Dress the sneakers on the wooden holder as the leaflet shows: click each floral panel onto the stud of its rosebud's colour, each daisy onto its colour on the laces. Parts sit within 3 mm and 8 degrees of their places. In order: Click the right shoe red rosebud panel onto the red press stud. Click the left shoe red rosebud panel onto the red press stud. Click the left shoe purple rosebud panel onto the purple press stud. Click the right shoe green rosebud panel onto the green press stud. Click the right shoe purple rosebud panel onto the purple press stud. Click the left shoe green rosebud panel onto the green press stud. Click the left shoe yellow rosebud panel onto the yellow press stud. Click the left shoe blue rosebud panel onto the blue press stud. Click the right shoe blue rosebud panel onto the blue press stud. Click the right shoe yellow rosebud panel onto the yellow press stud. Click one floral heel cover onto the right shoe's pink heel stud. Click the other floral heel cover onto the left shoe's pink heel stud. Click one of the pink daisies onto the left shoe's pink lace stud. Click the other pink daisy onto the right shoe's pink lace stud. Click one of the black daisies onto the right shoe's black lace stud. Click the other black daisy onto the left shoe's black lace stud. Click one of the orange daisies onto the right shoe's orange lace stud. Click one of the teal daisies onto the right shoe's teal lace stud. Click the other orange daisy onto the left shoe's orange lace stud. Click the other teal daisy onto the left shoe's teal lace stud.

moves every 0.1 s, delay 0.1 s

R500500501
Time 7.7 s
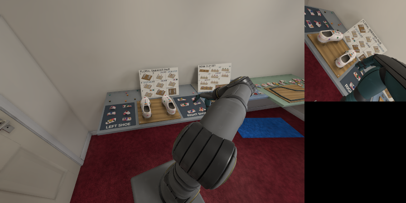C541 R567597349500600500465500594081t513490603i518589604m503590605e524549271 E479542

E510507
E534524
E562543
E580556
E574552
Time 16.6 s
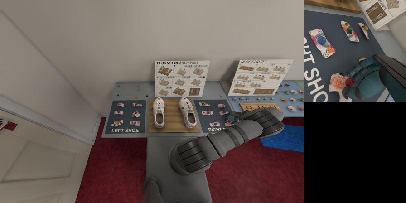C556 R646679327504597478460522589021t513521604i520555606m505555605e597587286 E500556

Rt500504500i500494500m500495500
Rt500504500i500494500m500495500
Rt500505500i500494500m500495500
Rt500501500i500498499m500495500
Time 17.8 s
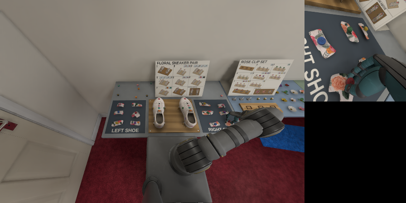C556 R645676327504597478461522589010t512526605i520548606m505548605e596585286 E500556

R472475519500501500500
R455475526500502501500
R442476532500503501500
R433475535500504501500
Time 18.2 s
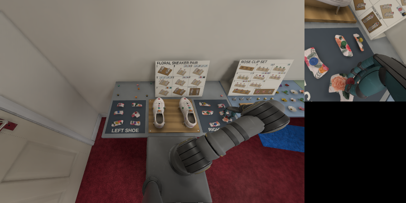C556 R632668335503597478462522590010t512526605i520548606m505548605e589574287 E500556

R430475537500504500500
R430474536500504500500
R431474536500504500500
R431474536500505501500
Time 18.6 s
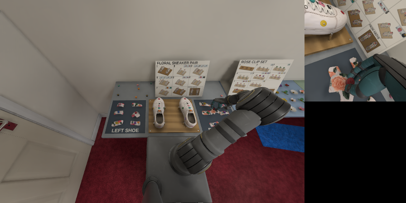C556 R609659347503597478467522592010t512526605i520548606m505548605e576562289 E500556

R431474536500505501500
R431475536500505501500
R431475536500504500500
R432478535500503500500
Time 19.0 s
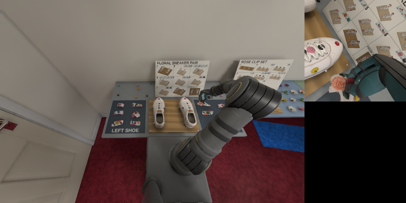C556 R586651359501597477472522593010t512526605i520548606m505548605e564555290 E500556

R436482533500502500500t503515496
R451494525
R468506516
R484515507
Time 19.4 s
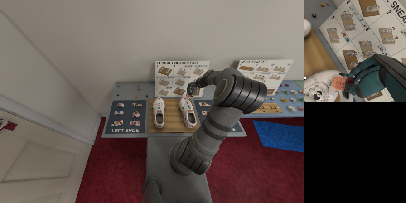C556 R568648368501597477474522594010t513526605i520548606m505548605e557554293 E500556

R493519503
R498514500
R500508500
hold
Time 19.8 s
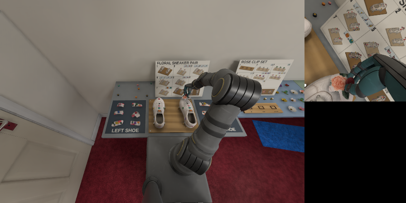C556 R566653369501597477474522594010t513526605i520548606m505548605e557555295 E500556

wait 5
R501500500
hold
hold
R501506499499501502500
R502511498499502504500
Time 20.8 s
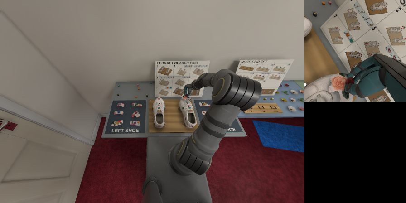C556 R566653369501597477474522594010t513526605i520548606m505548605e558555295 E500556

R502514498499502504500
R501512498
R500510498
R500508498
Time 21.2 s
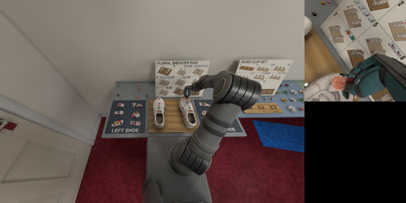C556 R566657368496597477475522594010t513526605i520548606m505548605e560557297 E500556

R500508498
R500508498
R500510498
R500512497
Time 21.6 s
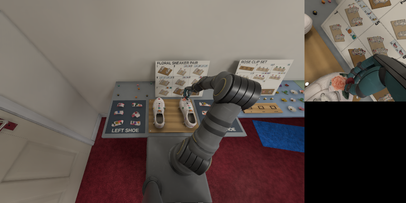C556 R566658368496597477475521594010t513526605i520548606m505548605e560558297 E500556

R500514497t501515495
R500515496
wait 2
R500511497
R500506498
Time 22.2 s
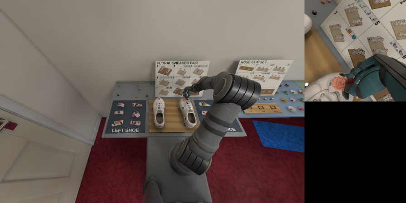C556 R566658368496597477475521594010t513525605i520548606m505548605e561558298 E500556

R500502499
R500499500
R500498500
hold
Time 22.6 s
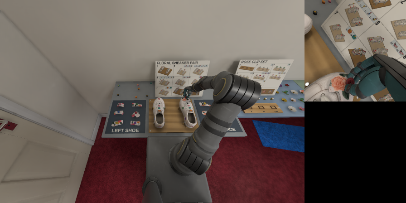C556 R566658368496597476475522594010t513525605i520548606m505548605e560557297 E500556

hold
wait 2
R501501500500501501500
R501503500500502502500
R502503500
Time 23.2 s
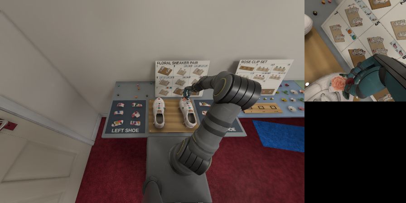C556 R566658368496597477475522594010t513525605i520548606m505548605e560557297 E500556

R502503500
R502502501
R501502501
R500502502
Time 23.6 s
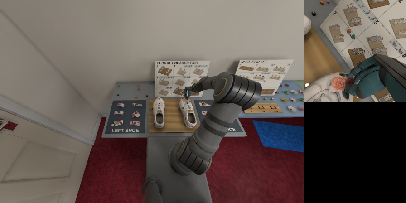C556 R566658368494597477476521595010t513525605i520548606m505548605e561558297 E500556

R499502501
R498502501
R498502500
R498502499
R498502498
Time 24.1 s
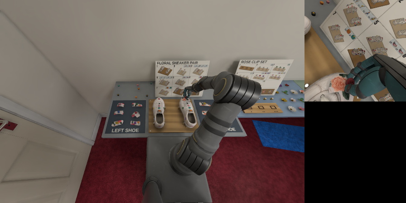C556 R566658368494597477476521595010t512525605i520547606m505548605e560558297 E500556

R499501497
R500501497
R502502498
hold
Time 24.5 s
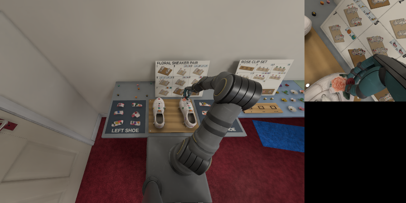C556 R566658367494597477476521595010t512526604i520548606m505548605e560557297 E500556

R503502500
R503502501
R501503501
R500504500
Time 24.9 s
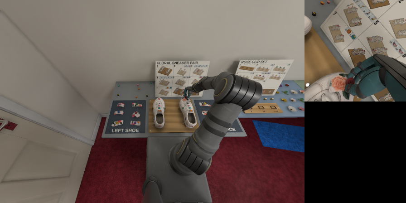C556 R567658368494597477476521595010t513525605i521548606m505548605e561558297 E500556

hold
hold
R500504499500501499500
hold
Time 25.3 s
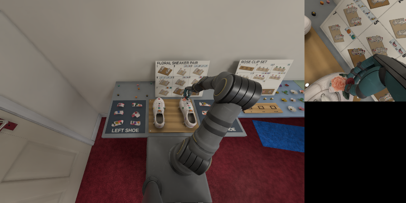C556 R566658368494597477476521595010t512525605i520548606m505548605e561558297 E500556

R501506498
R501509498500500499500
R501511497
R500514497
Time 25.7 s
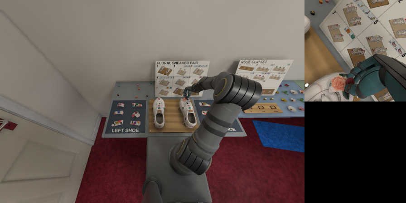C556 R567658368495597478477521595010t513525605i520548606m505548605e561557297 E500556

R500516496
R500518496
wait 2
R501513497
R501507498
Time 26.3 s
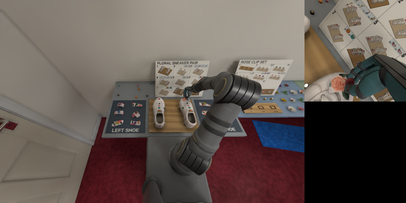C556 R566658369496597478477520595010t512525605i520547605m505547604e561558298 E500556

R501502499
R501499500
R501498500
hold
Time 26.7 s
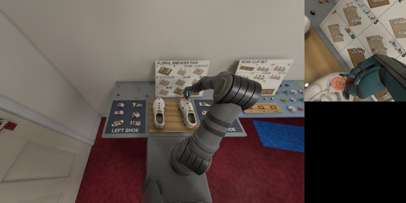C556 R566658368495597477477522595010t512525604i520548606m505548605e560557297 E500556

hold
hold
hold
R500502500500500501500
R500503500499501502500
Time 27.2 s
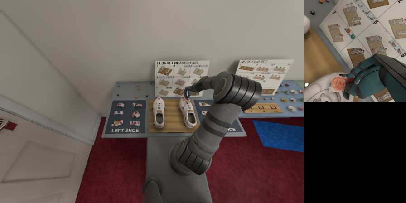C556 R566658368495597477477521595010t512525604i520548606m505548605e560557297 E500556

R501503500
R502502501
R502503501500500500500
R501503502
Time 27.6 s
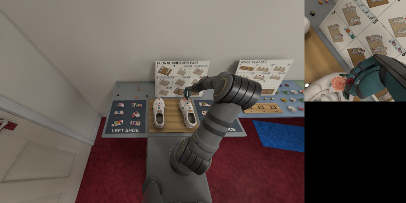C556 R567658368494597476477522595010t513525604i520548606m505548605e561558297 E500556

R499503503
R498503503
R496502501
R496502499
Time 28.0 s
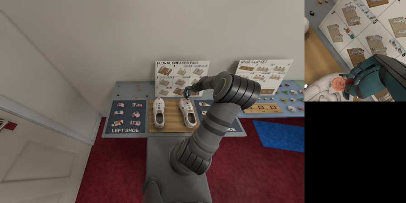C556 R566658369494597476477522595010t512525605i520547606m505547605e560558298 E500556

R496502498
R498502497
R499501496
R501501495
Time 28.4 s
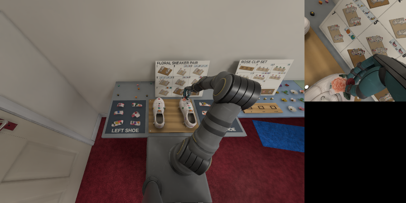C556 R566658368494597477477521595010t511525604i520547606m505548605e560557297 E500556

R502501496
R504502498
R505502501
R504502503t503514496i498490496m500494497
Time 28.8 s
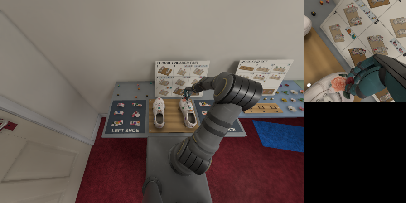C556 R566658367494597476477522595010t513526604i521549606m505548605e561557297 E500556

R502502503
R500503502
hold
Rm500497499
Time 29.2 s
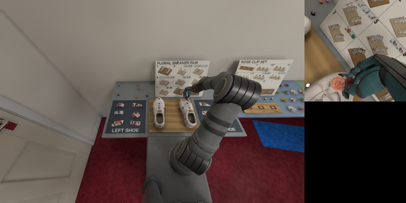C556 R566658368494597476477522595009t513525605i522548606m505546604e561558297 E500556

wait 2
R501503500500502500500
R501503499500504500500
R501505499500504500500
R501507499
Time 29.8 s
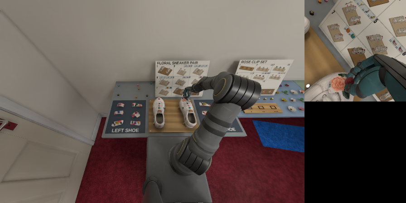C556 R566658368493597476480522596009t513526605i522548606m505547604e560557297 E500556

R501510498
R501512498
R501514497t501515495i497492497m500496498
R501515497
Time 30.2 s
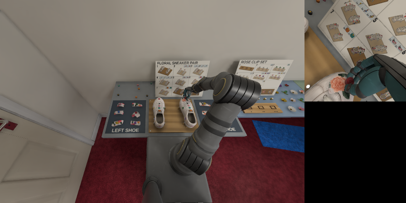C556 R566659368493597477481522596009t513525605i522548606m505547604e560557298 E500556

R501516497
R501515497
R501510499
R501505500
R501500501
R501496501
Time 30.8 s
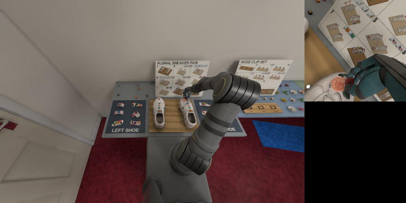C556 R566659368493597476481522596010t513525604i521548606m505547604e560557297 E500556

R501495502
hold
hold
hold
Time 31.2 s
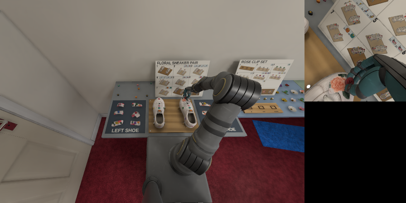C556 R566658367493597476481522596010t513526604i521548606m505547605e560557297 E500556

R502496502t501507499i499495499m500497499
R501493503t500500499i500499500m500499500
R500484504t500499500i500501500m500501500
R496475504t500499500i499501500m500502500
R485471501t500498500i500502500m500503500
